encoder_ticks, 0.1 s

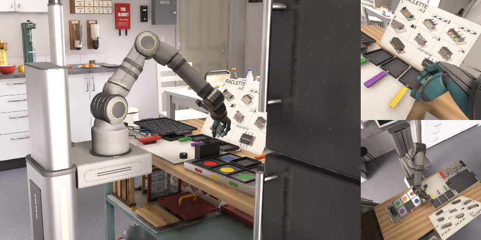R joints -11 31 -38 112 85 49 -79, 512 -45 949, -2 39 -92, 100 8 1, 26, tips 12 20 104, 21 59 105, 5 59 105. Torso joints 577. Base. Camera -612 -1451 1409, 54 81 -22, 83 -56 0
1918,2398,1616,3319,3018,2610,1145,26,12,20,104,21,59,105,5,59,105,577,0,0,2048

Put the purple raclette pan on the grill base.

1931,2445,1649,3233,2942,2716,1105,26,13,20,104,21,59,105,5,59,105,577,0,0,2048
